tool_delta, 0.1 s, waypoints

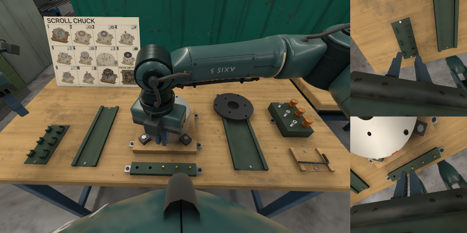R -35 346 239, 0 100 0, 95 0 -31, 7. L -433 303 312, 0 100 1, 86 1 -52, 29. Base. Head 2 47. Camera 1331, 0 73 68, 100 0 0

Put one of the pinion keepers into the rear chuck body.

R477507536500499491502 L500500500500500499500 B500500500 E503500
